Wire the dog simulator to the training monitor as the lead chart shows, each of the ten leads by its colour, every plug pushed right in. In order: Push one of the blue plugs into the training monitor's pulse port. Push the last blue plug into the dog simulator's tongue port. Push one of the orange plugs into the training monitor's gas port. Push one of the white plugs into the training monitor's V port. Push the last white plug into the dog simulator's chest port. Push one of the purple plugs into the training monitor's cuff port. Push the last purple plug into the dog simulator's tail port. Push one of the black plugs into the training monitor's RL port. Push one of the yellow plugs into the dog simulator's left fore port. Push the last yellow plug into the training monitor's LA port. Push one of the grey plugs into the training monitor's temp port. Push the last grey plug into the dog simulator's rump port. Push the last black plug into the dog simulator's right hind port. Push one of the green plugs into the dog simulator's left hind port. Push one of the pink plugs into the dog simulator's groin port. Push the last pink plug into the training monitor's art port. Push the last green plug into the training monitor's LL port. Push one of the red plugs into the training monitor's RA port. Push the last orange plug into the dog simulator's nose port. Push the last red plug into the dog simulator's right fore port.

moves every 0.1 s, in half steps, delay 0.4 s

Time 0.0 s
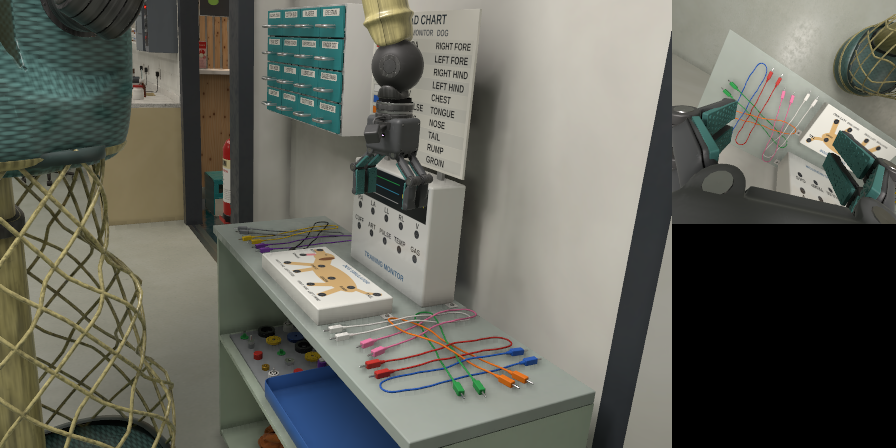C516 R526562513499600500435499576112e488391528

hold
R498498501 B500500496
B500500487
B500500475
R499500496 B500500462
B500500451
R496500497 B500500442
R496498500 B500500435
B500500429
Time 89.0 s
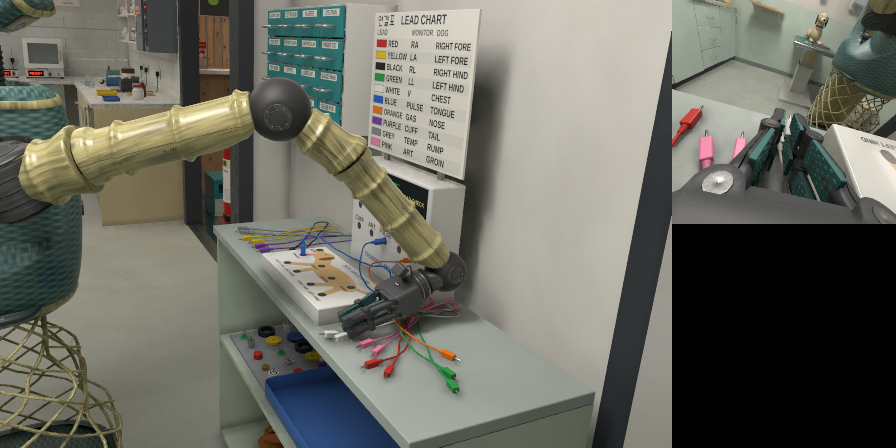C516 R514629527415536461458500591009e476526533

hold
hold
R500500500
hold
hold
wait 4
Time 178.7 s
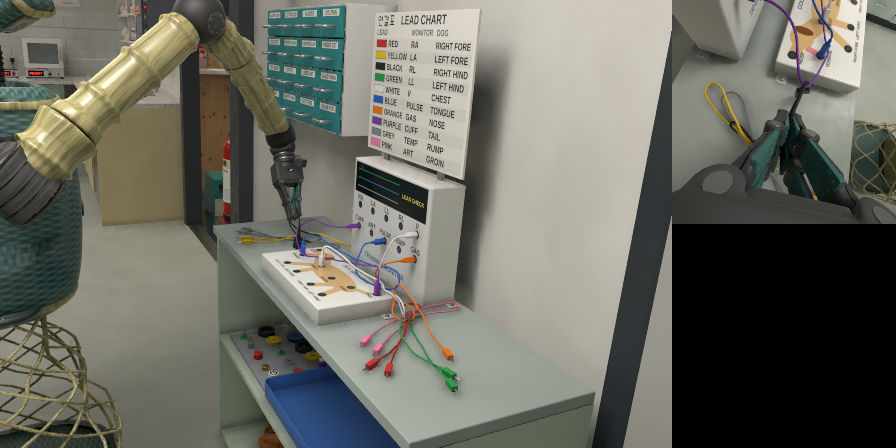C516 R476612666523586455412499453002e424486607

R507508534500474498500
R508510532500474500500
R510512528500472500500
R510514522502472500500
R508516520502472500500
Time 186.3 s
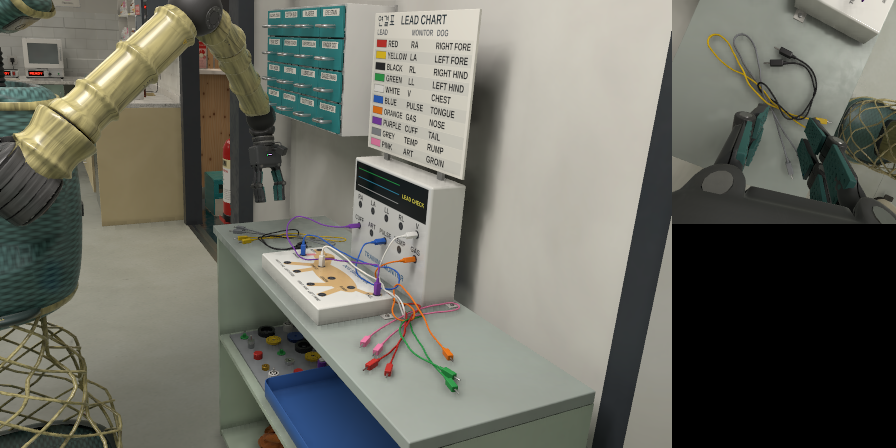C516 R457605685514597478417500445049e424481602

R500502496498500500500e508504496
R500506488494496498500e510506498
R502512476490494494500e506506500
R505518464484492490500e506506502
R507520454478488488500e508510504
R509520448474484484500e508510504
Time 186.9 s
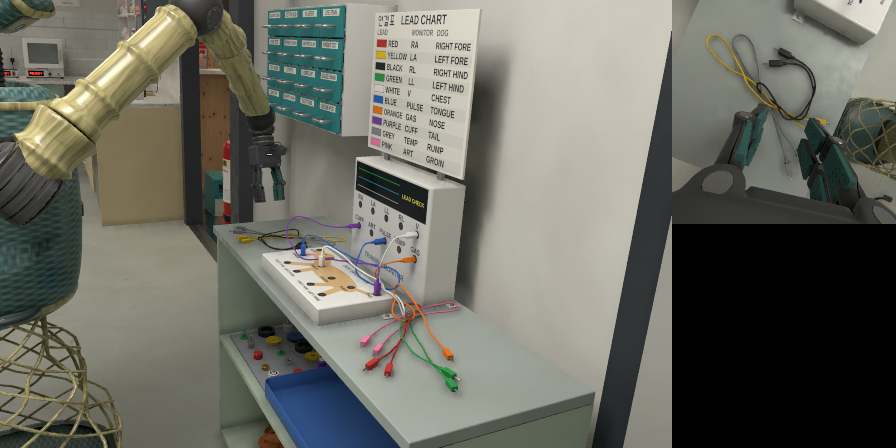C516 R456606684515596477418499443049e425482602

R511520444472482482500e510512504
R513516442470478478500e512516506
R517512444470476474500e512516506
R517506450470476472500e510518508
R517500460472474470500e512518508
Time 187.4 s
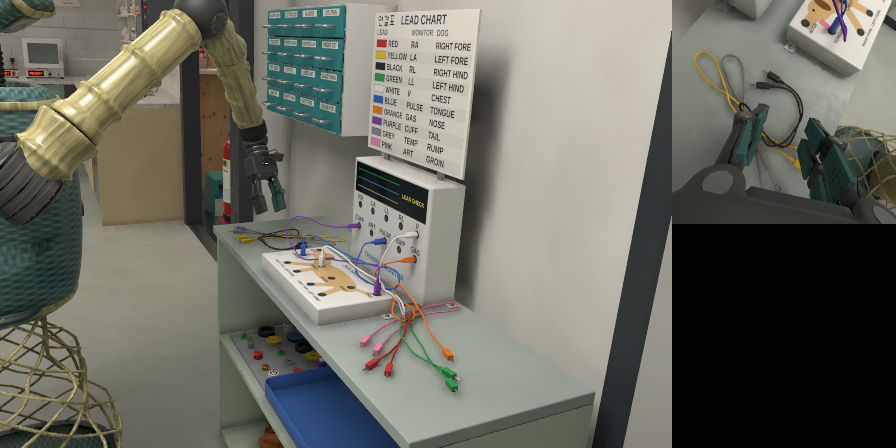C516 R459611671531586461425497434049e427484602

R514496470476474470500e512520508
R512492478478472470500e512518508
R508490486482472470500e510518508
R504490494488474472500e510518508
R500488500490478474500e508516506
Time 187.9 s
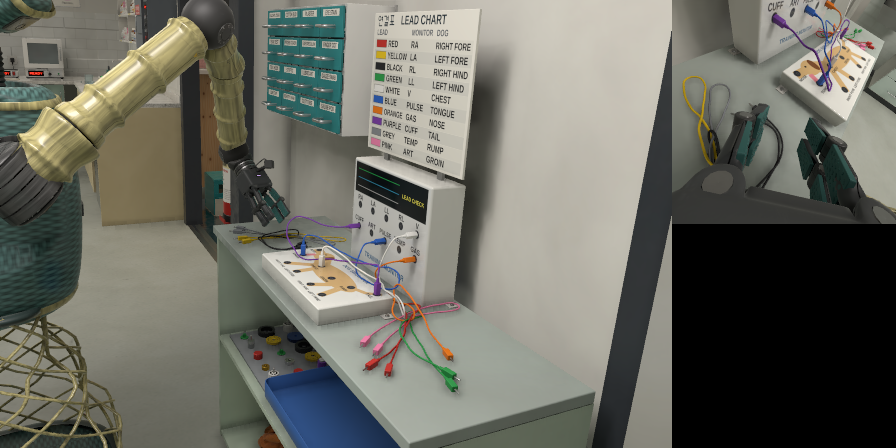C516 R463612658562563453442496419049e431489603

R498488502492480478500e506514506
R496490504496482482500e506512506
R496492504498486486500e504508504
R498496504498492492500e502506504
R498498502498496496500
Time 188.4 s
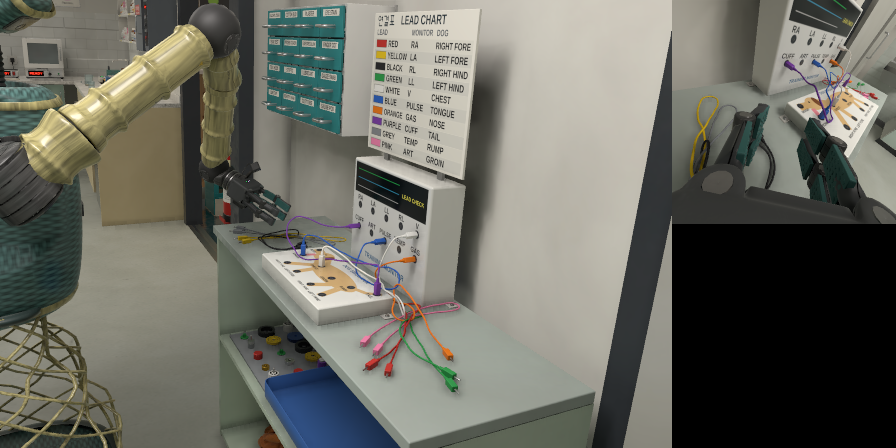C516 R464609657585539464462498408049e434493605

hold
hold
hold
hold
hold
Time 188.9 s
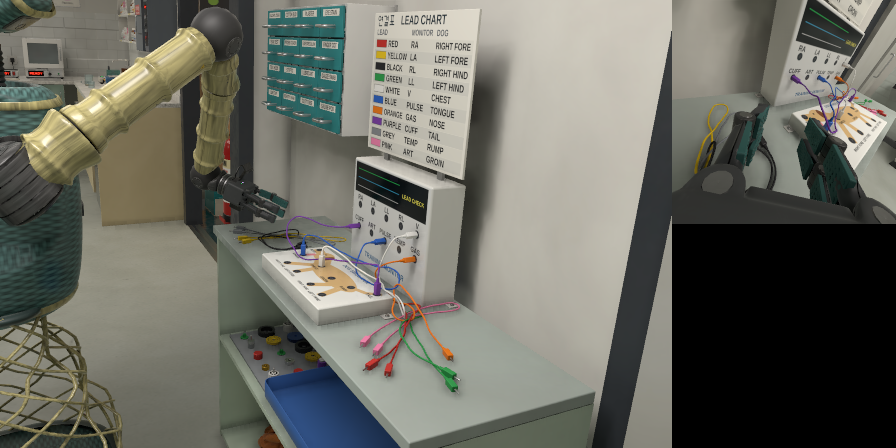C516 R464608658590533470469500405049e434494605

R500500500
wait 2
R512510506
R526522512e512524508
R540532519e518534512
R546540521502502500504e520540514
R544540521e516540516
R536538519e512536516
R522530512e510528512
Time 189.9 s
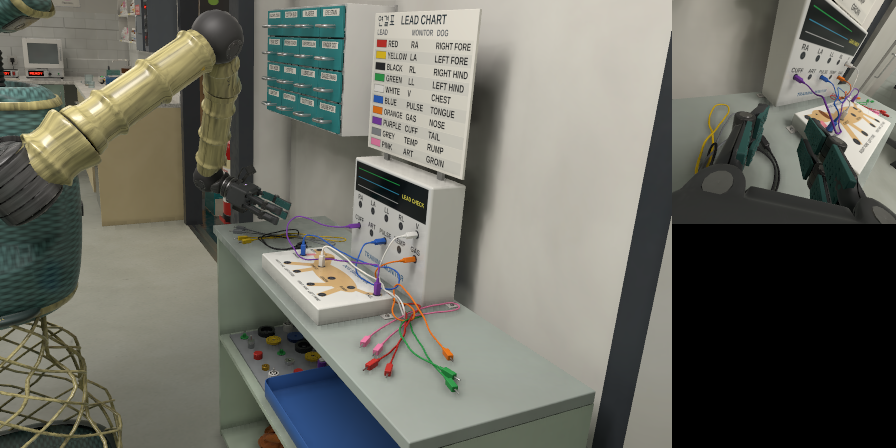C516 R468612660590533470469500405049e436498607

R510522506e508520508
R504514502e504512506
R500512500e502508504
Re500506502
hold
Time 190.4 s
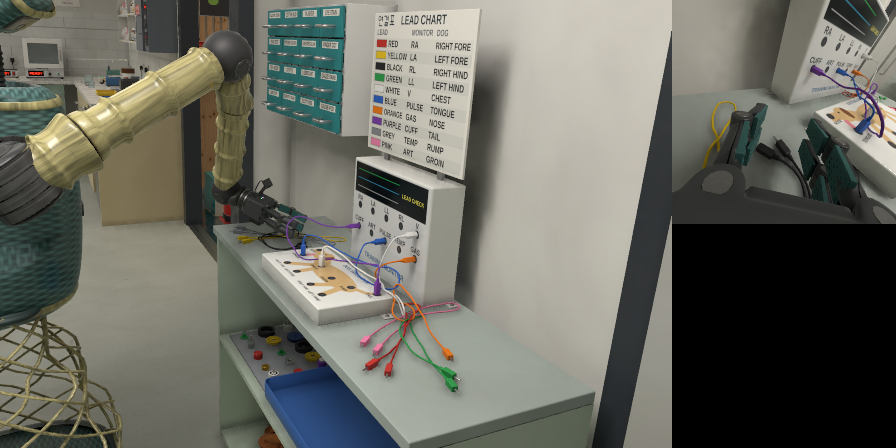C516 R477621664589533469467500405053e439506610

R500498500
hold
hold
R500500494500486500481
R498500490500474500500
